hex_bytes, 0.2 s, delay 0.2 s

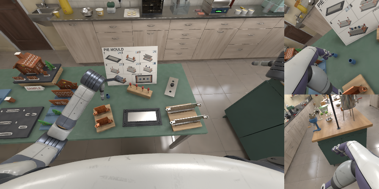R 513 286 334, 22 60 77, 96 3 -29, 96, tips 15 -12 123, 21 106 124, 4 106 125, -13 107 122, -28 104 102. L -242 510 387, -16 99 -3, 32 2 -95, 96, tips 15 12 123, 23 -106 124, 6 -106 125, -10 -40 67, -22 -39 60. Base. Head -3 55. Camera 724, 0 82 57, 100 0 0

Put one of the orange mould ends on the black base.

80080080080080080000080080080080080080080080080080080080080080080076485F86983D71A7D4000800800800800800800800800800800800800800800800800800800800800
